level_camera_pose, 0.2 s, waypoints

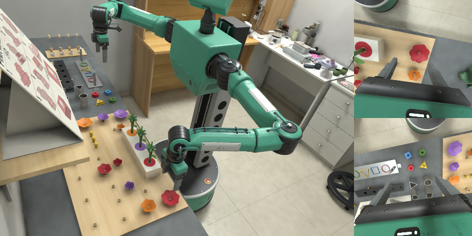R -302 654 1288, 0 100 0, 49 0 -87, 110. L 96 796 637, 0 100 0, 50 0 -87, 78. Base. Camera 922, 9 62 78, 99 -15 0
R425664572500600500549500413110 L524699409500600500550500413078 B500500500

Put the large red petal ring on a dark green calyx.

L526710405500600500550500413078
